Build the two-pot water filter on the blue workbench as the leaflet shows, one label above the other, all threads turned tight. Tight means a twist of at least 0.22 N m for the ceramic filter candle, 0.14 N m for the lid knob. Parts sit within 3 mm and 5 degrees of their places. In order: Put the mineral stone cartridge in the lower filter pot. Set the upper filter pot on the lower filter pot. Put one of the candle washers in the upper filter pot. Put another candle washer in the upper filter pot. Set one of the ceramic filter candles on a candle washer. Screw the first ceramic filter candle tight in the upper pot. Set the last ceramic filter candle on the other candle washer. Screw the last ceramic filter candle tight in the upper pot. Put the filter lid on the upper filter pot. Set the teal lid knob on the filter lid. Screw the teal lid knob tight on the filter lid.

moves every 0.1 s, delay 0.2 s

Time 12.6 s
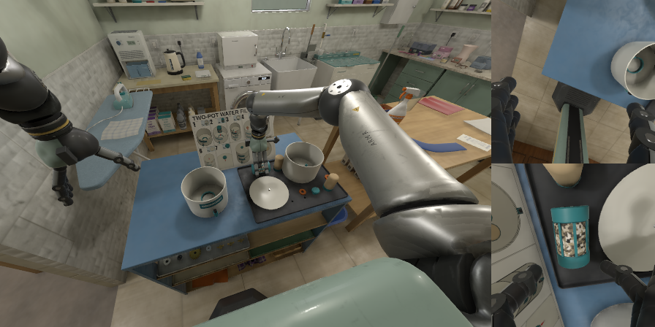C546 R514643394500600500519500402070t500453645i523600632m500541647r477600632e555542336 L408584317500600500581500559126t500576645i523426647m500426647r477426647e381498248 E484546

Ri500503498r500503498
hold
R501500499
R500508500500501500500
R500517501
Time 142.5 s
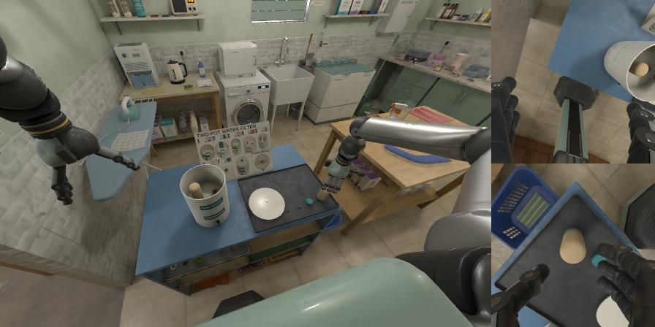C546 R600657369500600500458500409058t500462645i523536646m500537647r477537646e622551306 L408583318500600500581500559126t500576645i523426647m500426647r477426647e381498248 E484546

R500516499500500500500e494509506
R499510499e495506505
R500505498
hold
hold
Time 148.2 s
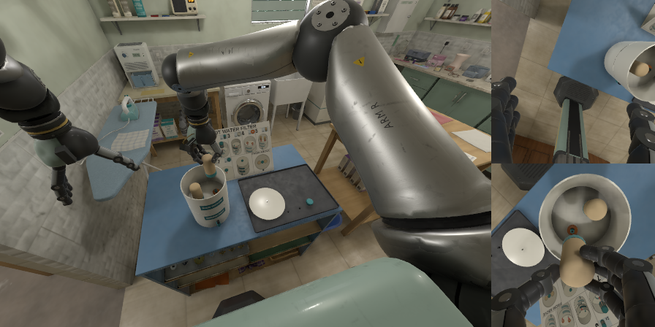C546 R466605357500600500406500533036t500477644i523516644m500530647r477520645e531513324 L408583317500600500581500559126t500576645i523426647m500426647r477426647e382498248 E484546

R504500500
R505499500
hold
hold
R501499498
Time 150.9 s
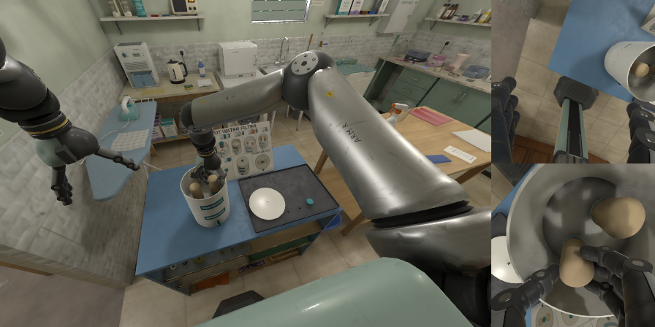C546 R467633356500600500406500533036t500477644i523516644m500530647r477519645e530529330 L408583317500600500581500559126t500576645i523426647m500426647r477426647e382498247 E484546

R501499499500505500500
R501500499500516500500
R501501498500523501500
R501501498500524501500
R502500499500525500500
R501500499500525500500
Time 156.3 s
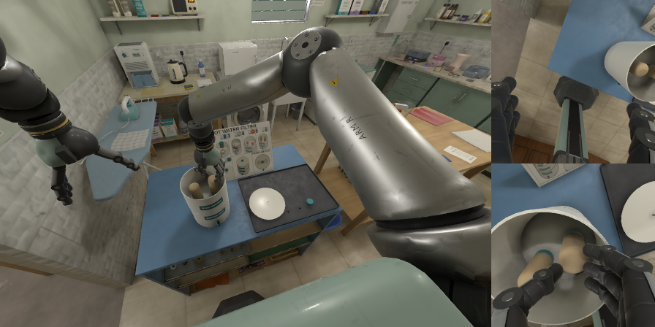C546 R466627356500600500600500507023t500479645i523520647m500520647r477520647e529521326 L408583317500600500581500559126t500576645i523426647m500426647r477426647e382498248 E484546

R502500499500446500500e498502500
R502502499500446500500
R502503499500450500500
R501502499500469500500
R501500499500489500500
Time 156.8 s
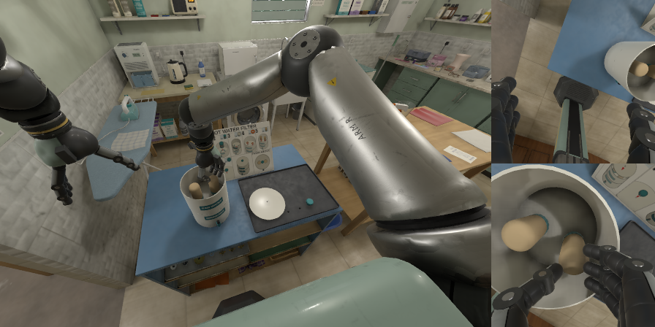C546 R466628356500600500546500589023t500479645i523520647m500520647r477520647e528520326 L408583317500600500581500559126t500576645i523426647m500426647r477426647e382498248 E484546

hold
hold
hold
R502499499
R502500499501505500500t500501500i500499500r500499500
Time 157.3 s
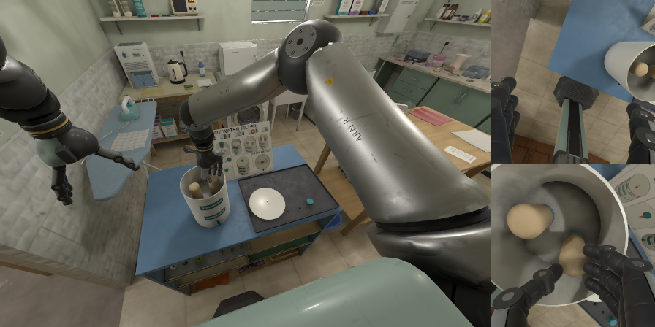C546 R466629356500600500529500596023t500479645i523520647m500520647r477520647e527519324 L408583317500600500581500559126t500576645i523426647m500426647r477426647e382498248 E484546

R501502499501512500500t500504499i500497499m500498499r500497499
R501504499500523500500t500501500i500498500m500499500r500499500
R502504499500535501500t500503500i500498500m500498500r500499500
R502505498500543501500t500504499i500498500m500497500r500498500
R502504497499545500500i500498499
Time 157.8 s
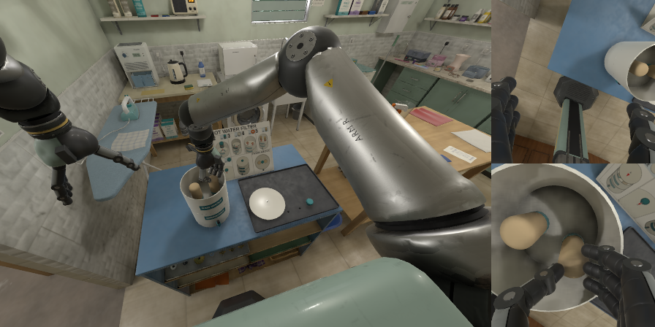C546 R466629357500600501553499585021t500480645i523518647m500520646r477519646e527520326 L408583317500600500581500559126t500576645i523426647m500426647r477426647e382498248 E484546

R502504497499546500500
R502504497500545501500
R502504497500546501500
R501504497499546501500t500502499m500497500
R501504497499546501500i500501500r500501500
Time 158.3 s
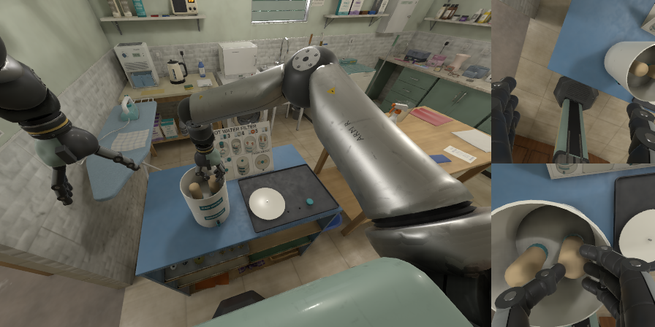C546 R466630357500600501599500517020t500482644i523516646m500520646r477517646e530527329 L408583317500600500581500559126t500576645i523426647m500426647r477426647e382498248 E484546

R501505497499546500500t500501500
R501504497500546500500
R500504497500545501500t500502499r500500499
R500504497500545501500
R501504497500546501500
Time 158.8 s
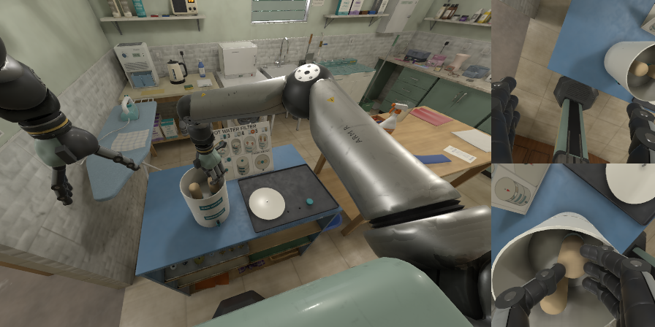C546 R466630357500600501577500436021t500482644i523517646m500520646r477517646e532534332 L408583317500600500581500559126t500576645i523426647m500426647r477426647e382498248 E484546

R501504498500545500500
R500503498500545500500
R500504498500546500500
R501504498500546501500
R501504498500545501500
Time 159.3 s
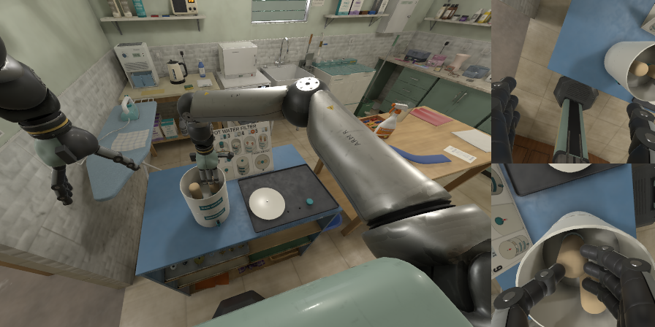C546 R466630357500600501501501400021t500482644i523517646m500520646r477517645e533541334 L408583317500600500581500559126t500576645i523426647m500426647r477426647e382498248 E484546

R501504498500545500500
R501504498500546500500
R501504498500547500500
R501504498500546501500
R501504498500545501500
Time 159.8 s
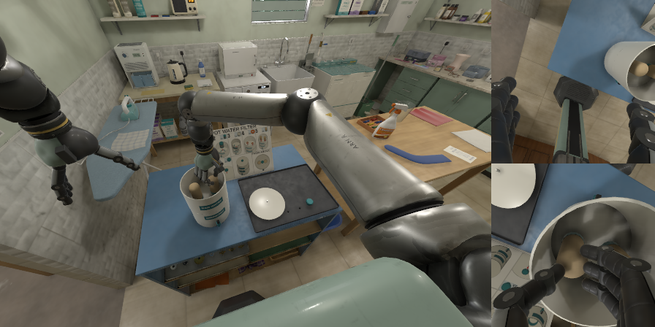C546 R466630357500600501425500434021t500481644i523517646m500520646r477517645e534546334 L408583317500600500581500559126t500576645i523426647m500426647r477426647e382498248 E484546

R502504498499545501500
R502504498499546500500
R501504497500546500500
R501504497500546500500
R501504497500545501500
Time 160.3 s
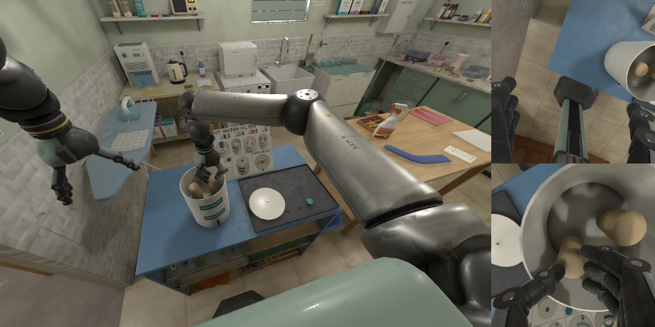C546 R466630357500600500401500514021t500481643i523517646m500520647r477517645e534547334 L408583317500600500581500559126t500576645i523426647m500426647r477426647e382498248 E484546

R501504497500546501500
R501504497499545500500
R501504497499538500500
R500504498500521500500
hold
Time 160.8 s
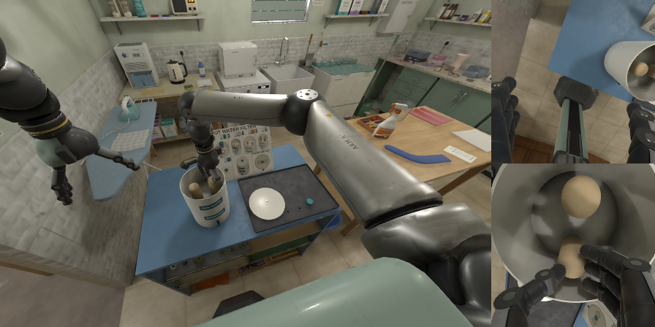C546 R466630357500600500445500584021t500482643i523517646m500521647r477517645e534547334 L408583317500600500581500559126t500576645i523426647m500426647r477426647e381498248 E484546

hold
R501494499
R500490498500496500500t500501500r500501500e497481497
R500492498500477500500t500497501i500503500m500500499r500503501e497469495
R502496497499456500500t500494502i500504501m500503500r500504501e494468493
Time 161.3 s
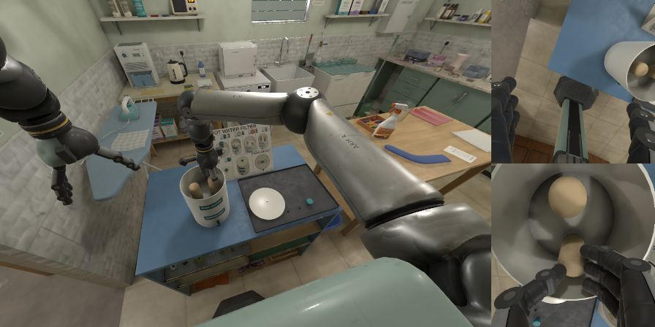C546 R466628357500600500454500589018t500483643i523517646m500519647r477517645e534546334 L408583317500600500581500559126t500576645i523426647m500426647r477426647e382498248 E484546

R503498498499447500500t500494502i500504501e495477494
R503499499500447500500
R502499500500446500500
R501499500500446500500m500501500e494488495
R501499500500446500500t500499500
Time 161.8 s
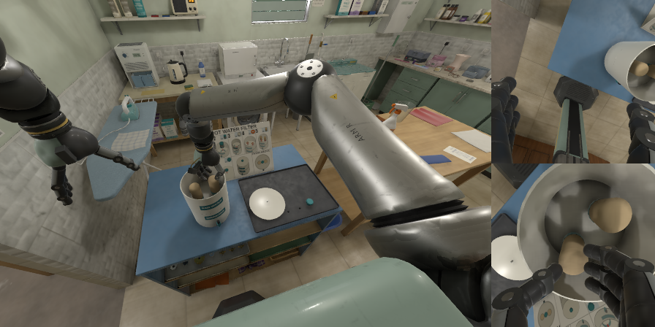C546 R466628356500600500403500524025t500478645i523521647m500521646r477521646e533532332 L408583317500600500581500559126t500576645i523426647m500426647r477426647e382498248 E484546

R501499499500446500500
R501499499500446500500e492487493
R502499499500445500500
R502499499500445500500
R502499499500447500500e494495496
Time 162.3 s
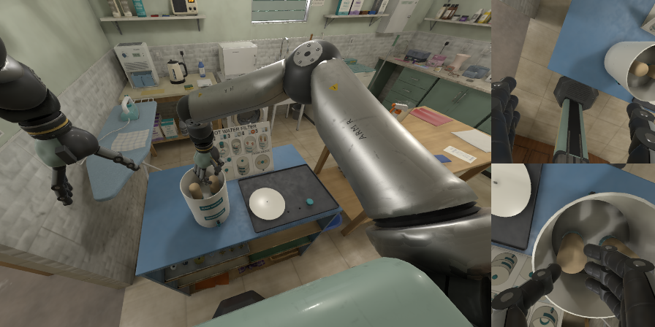C546 R466628356500600500430500429027t500477645i523521647m500521646r477521646e530525328 L408583317500600500581500559126t500576645i523426647m500426647r477426647e382498248 E484546

R502499499500446499500e495500498
R501499500500445500500e496501499
R501499499500445500500e497502500
R502499498500446500500e499503501
R502500498500445500500e498503501
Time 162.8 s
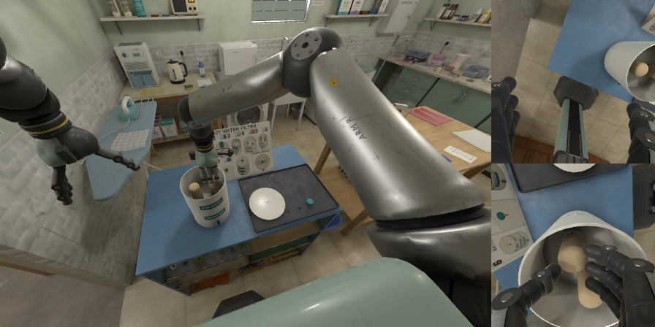C546 R466627357500600500525500403027t500477645i523521647m500522646r477521646e529521326 L408583317500600500581500559126t500576645i523426647m500426647r477426647e382498248 E484546

R502500499500446500500e497502500
R501499499500446499500e497503500
R501499499500446500500e498504501
R501499499500446500500e498502500
R502499500500446500500e497501499
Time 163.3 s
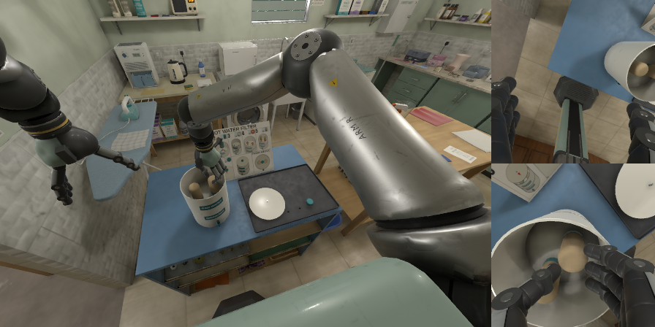C546 R466627356500600500596500473027t500477645i523521647m500522646r477521646e529521326 L408583317500600500581500559126t500576645i523426647m500426647r477426647e382498248 E484546

R502499499500445500500e498502500
R502500499500445500500e496500499
R502502499500446500500e496501499
R501503499500450500500
R501503499500469500500
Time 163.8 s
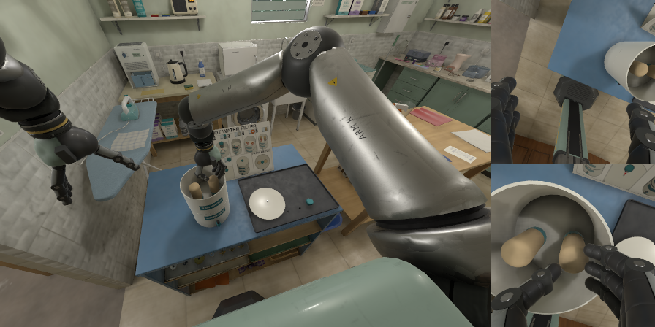C546 R466628356500600500573500569027t500477645i523521647m500522646r477521646e528521326 L408583317500600500581500559126t500576645i523426647m500426647r477426647e382498248 E484546

R501500499500489500500
R502499499
hold
R502499499500502500500t500502500i500498500m500499500r500499500
R501499499500508500500t500501500i500499500m500500501r500501500
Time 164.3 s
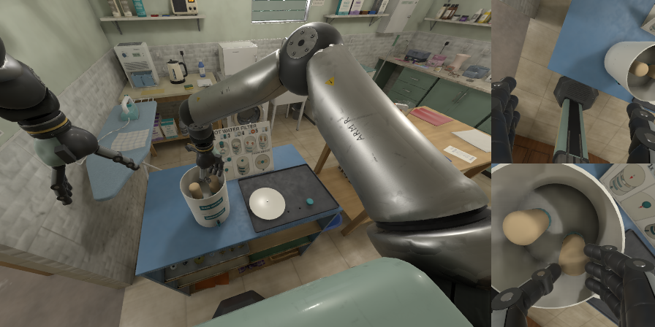C546 R466629356500600500541500591027t500477645i523521647m500522646r477521646e527519325 L408583317500600500581500559126t500576645i523426647m500426647r477426647e382498248 E484546

R501499499500517501500t500508498i500496499m500497500r500497500
R502500499501529501500t500501500i500499500m500499500r500500501
R502502499500539500500t500501500m500498500r500500501
R502504499500543500500t500508498i500495499m500494499r500496499
R501504499500544500500t500500501i500499500m500498500r500498500
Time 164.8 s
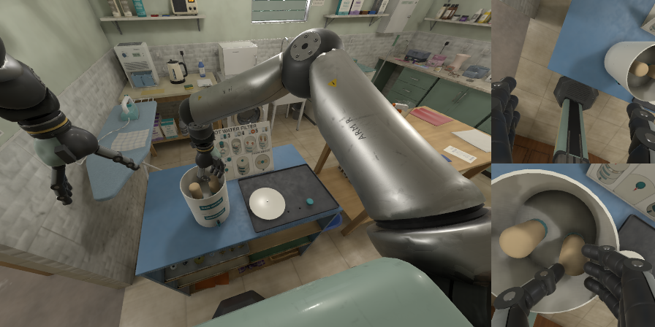C546 R466629356499600500569500572022t500481644i523519646m500520647r477520647e529521326 L408583317500600500581500559126t500576645i523426647m500426647r477426647e382498248 E484546

R501504498500544500500t500498501m500499500
R501505497500544500500m500499500
R501505497500544500500t500496501
R501504497500544501500t500496501m500498500
R501504498500543501500t500495501
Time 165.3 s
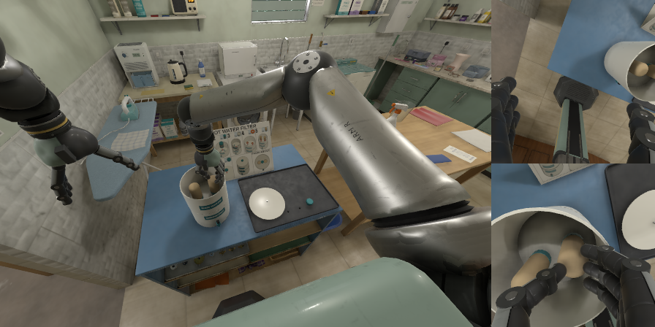C546 R466630357500600500600500496019t500483644i523518646m500520647r477519647e530529330 L408583317500600500581500559126t500576645i523426647m500426647r477426647e382498248 E484546

R501504499500544500500t500495502m500497500
R501504499499544500500t500495502m500497500
R500504499500544500500t500495502m500497500
R501504499500545500500t500495502
R501505499500545500500t500495502m500497499
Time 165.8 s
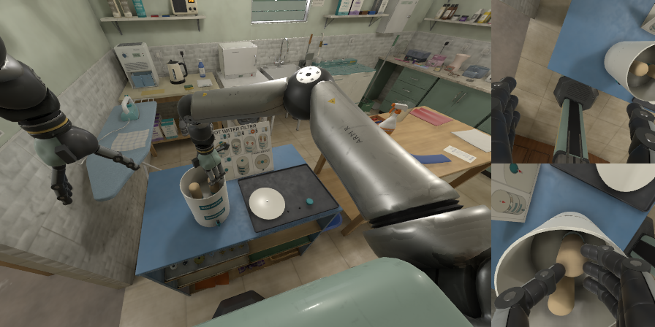C546 R466630357500600500564500423020t500482644i523518646m500519647r477519647e533535333 L408583318500600500581500559126t500576645i523426647m500426647r477426647e382498248 E484546

R501505500500545500500t500495502m500497499
R502504499500544500500
R502504499499544501500t500495502m500497499
R502505499499544501500t500495502m500497499
R503505499500544500500
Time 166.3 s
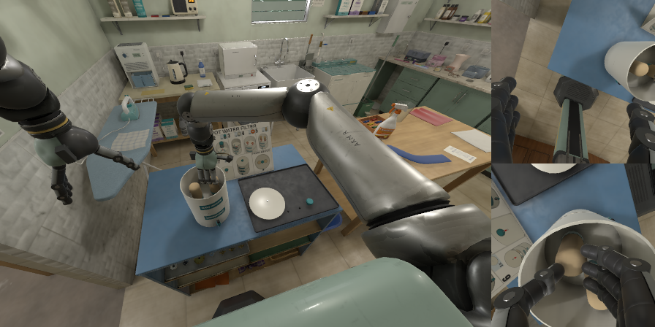C546 R465630357500600501485501401020t500480645i523518646m500518647r477519647e534542334 L408583318500600500581500559126t500576645i523426647m500426647r477426647e382498248 E484546

R503504499499544500500
R503504499499545500500m500498500
R503505498499544500500m500499500
R503505498500544500500t500496502
R503504498500544500500
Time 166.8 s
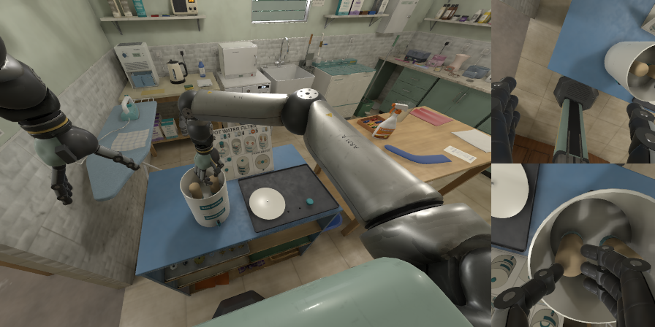C546 R465630357500600501416500445019t500480645i523518646m500516646r477519647e534547334 L408583318500600500581500559126t500576645i523426647m500426647r477426647e382498248 E484546

R503504497499545501500m500501500
R503504497499545501500
R503504497500544500500
R502504497500544500500
R502504497500544501500
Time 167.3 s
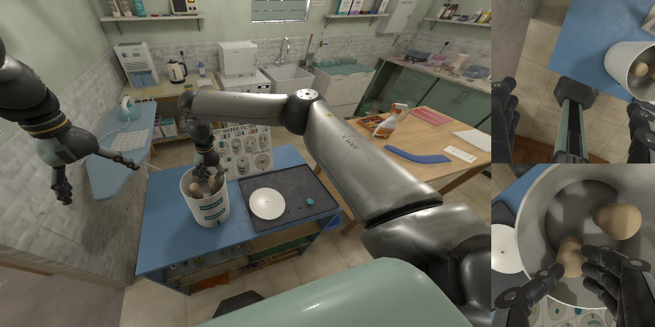C546 R466630357500600500404500526020t500480645i523518646m500518646r477519647e534547334 L408583317500600500581500559126t500576645i523426647m500426647r477426647e382498248 E484546

R502504498500544501500t500498501
R503503499500543500500t500501500
R503503499500530500500m500497500
R503503499499512500500t500502499
Rt500503499
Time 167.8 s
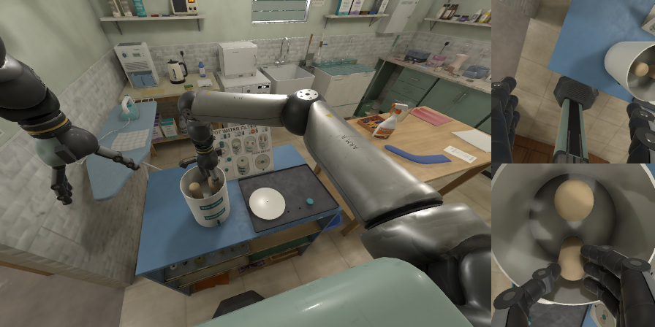C546 R465630357500600501452499588026t500476647i523518646m500520646r477519647e534547334 L408583317500600500581500559126t500576645i523426647m500426647r477426647e382498248 E484546

Rt500503499m500496501
R502499499500500500500t500502499i500502501m500497501r500501500
R503495499t500501498i500502500m500498500
R503491499500498499500i500502500r500502500e498485498
R502491499500480499500r500501500e494467494
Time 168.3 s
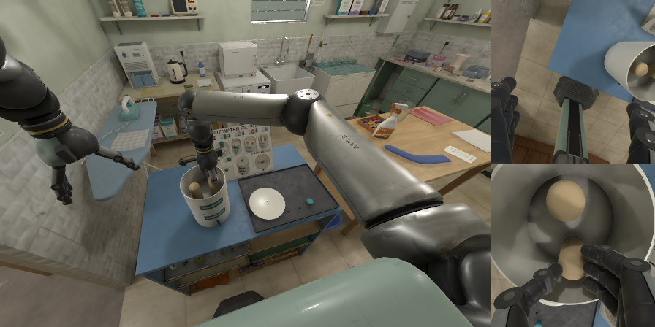C546 R465630357499600500457499590024t500478646i523519647m500520648r477519647e534547334 L408583317500600500581500559126t500576645i523426647m500426647r477426647e382498248 E484546

R501495498500458500500t500499500m500501500e492464492
R502498498499446500500m500502500e496478494
R502499499499444500500
R502500500500443500500e495487495
R502499500500444500500
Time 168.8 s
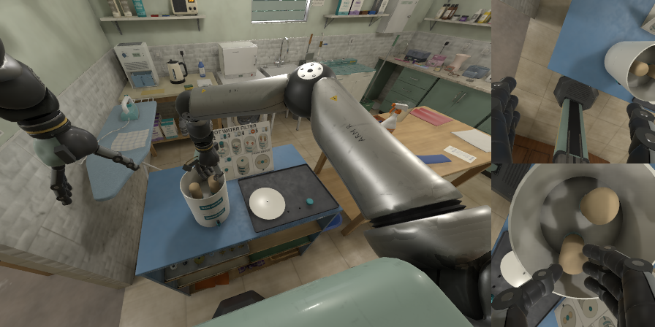C546 R466627356500600500412500547023t500478645i523520647m500519647r477520647e533534332 L408583317500600500581500559126t500576645i523426647m500426647r477426647e382498248 E484546

R502499499500444500500
R501499498500443500500e492486493
R501499499500444500500
R502498499500444500500
R502499499500444500500
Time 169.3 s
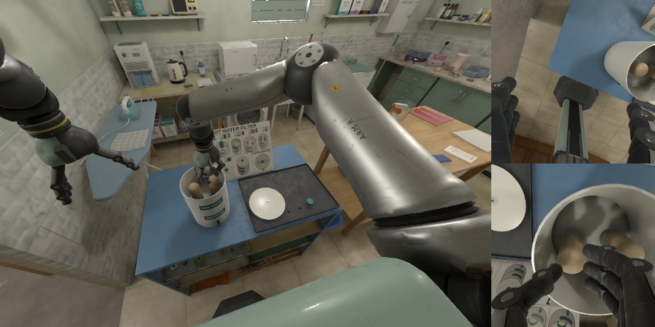C546 R466627356500600500417500445024t500478645i523520647m500520647r477520647e531526329 L408582317500600500581500559126t500576645i523426647m500426647r477426647e382498247 E484546

R502499500500443500500e489485490
R501499500500444500500e491491493
R501499499500444500500e496500499
R501500499500444500500e498502500
R502499499500443500500e498502500
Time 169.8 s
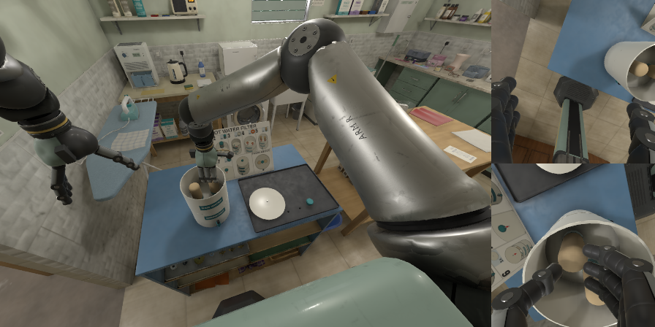C546 R466627356500600500509500400024t500478645i523520647m500520647r477520647e527518325 L408583317500600500581500559126t500576645i523426647m500426647r477426647e382498248 E484546

R502499499500444500500e498502500
R502499499500443500500e498503501
R501499499500443500500e497502500
R501500499500444500500e498502500
R501501499500444500500e498505501
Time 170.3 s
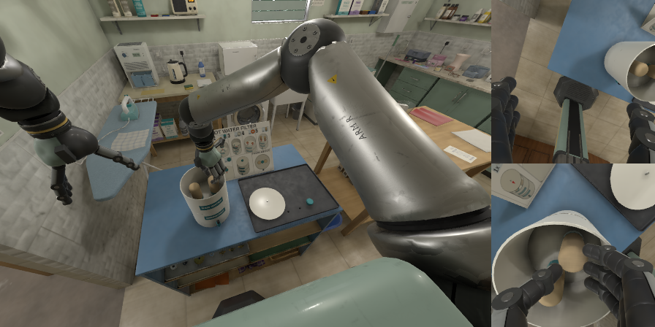C546 R466627356500600500592500461024t500478645i523520647m500520647r477520647e527518325 L408583317500600500581500559126t500576645i523426647m500426647r477426647e382498248 E484546

R502503498500446500500e498506502
R502503499500464500500e499506502
R502501499501485500500
R502499499501497500500
hold
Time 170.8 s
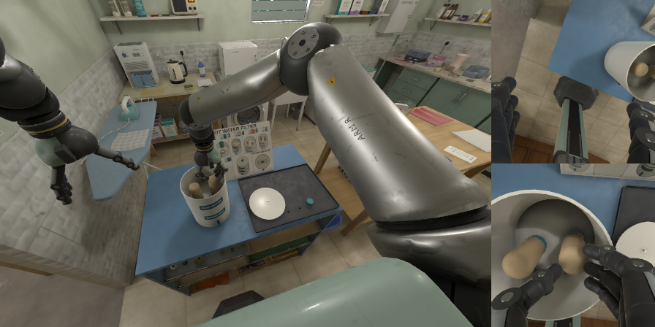C546 R466628356500600500590500544024t500478645i523520647m500520647r477520647e527519325 L408582317500600500581500559126t500576645i523426647m500426647r477426647e382498248 E484546

R501499499500501500500i500499500m500499500r500498500
R501501499500507500500t500501500
R501503500500514500500t500506498i500497499m500496499r500496499
R502505500500526501500t500502500i500499500m500499500r500499500
R502505499500537501500t500503499i500498499m500498499r500498499
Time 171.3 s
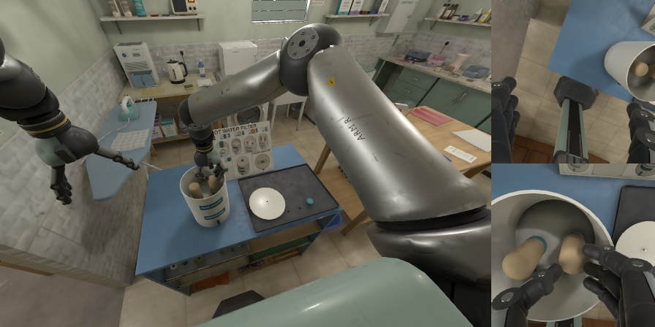C546 R466629356500600500592500538023t500479645i523519647m500519647r477519647e527520325 L408582317500600500581500559126t500576645i523426647m500426647r477426647e382498248 E484546

R502505498500543500500t500502499m500497499r500497499
R500504497500544500500
R500503497500544501500i500499500m500497500
R500504497500544501500t500502500
R500504497500544501500
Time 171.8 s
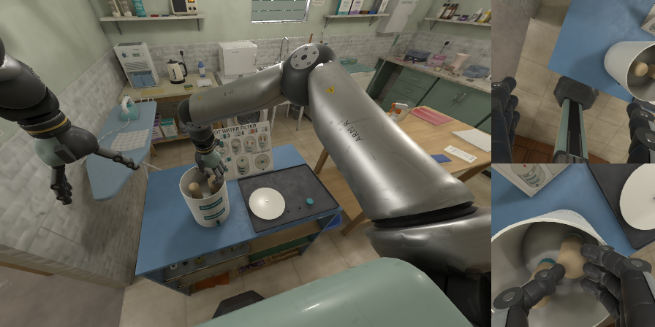C546 R466630357500600501594500467020t500482643i523517646m500519646r477515646e529526329 L408582317500600500581500559126t500576645i523426647m500426647r477426647e382498248 E484546

R500504498500544501500
R500504498499544501500
R500505498499544500500
R500504498500544500500
R500504498500544500500
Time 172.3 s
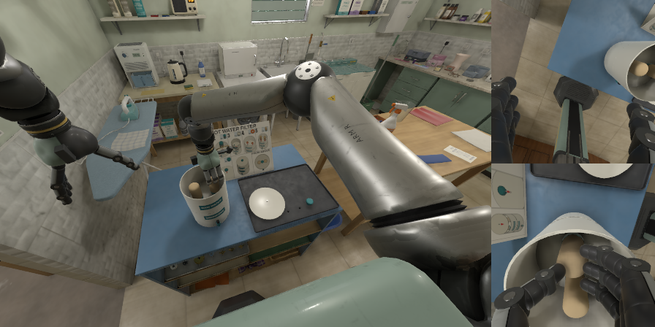C546 R466630357500600500539500408020t500482644i523517646m500519646r477515646e532533332 L408582318500600500581500559126t500576645i523426647m500426647r477426647e382498248 E484546

R500504498500543501500
R501504498500543501500
R501505498500544500500
R501504498500544500500
R501504498500544500500
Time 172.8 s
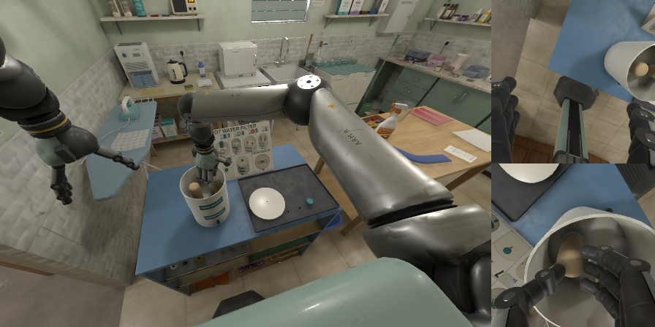C546 R466630357499600500459500409020t500482644i523517646m500519646r477515646e534540334 L408582318500600500581500559126t500576645i523426647m500426647r477426647e382498248 E484546

R502504498500545500500
R502505498500544500500
R502505497500544501500
R502504497500544501500
R502504497499544501500
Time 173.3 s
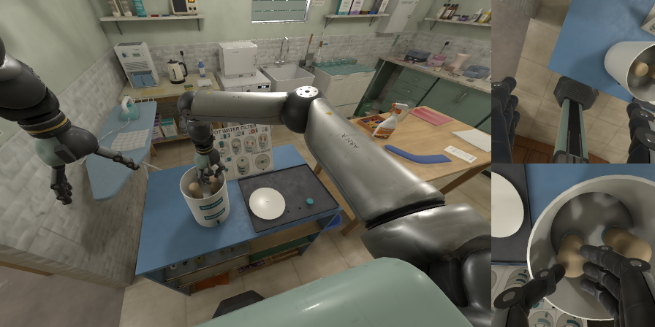C546 R466630357500600501405500470020t500482644i523517646m500519646r477515646e534545334 L408582317500600500581500559126t500576645i523426647m500426647r477426647e382498248 E484546

R501504497499544500500
R501504497499544500500
R501504497500544500500
R501504497500544501500
R501504497500544501500
